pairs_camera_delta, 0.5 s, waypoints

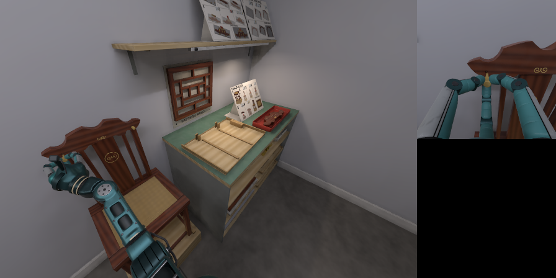R -547 83 539, -74 -40 54, 58 3 81, 9, tips 0 -12 152, 12 7 152, -10 6 152. Base. Head 67 36. Camera 607, 0 -81 -59

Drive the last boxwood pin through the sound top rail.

position x=-13 y=-4 z=+9 rotation rx=+0.4 ry=-0.7 rz=+0.2 grip=-9 thumb thumb_x=+0 thumb_y=+14 thumb_z=-7 index index_x=-19 index_y=-11 index_z=-12 middle middle_x=+19 middle_y=-10 middle_z=-12 | base forward=+0 left=+0 turn_left=+0.0 | head pan=-0.1 tilt=+0.0
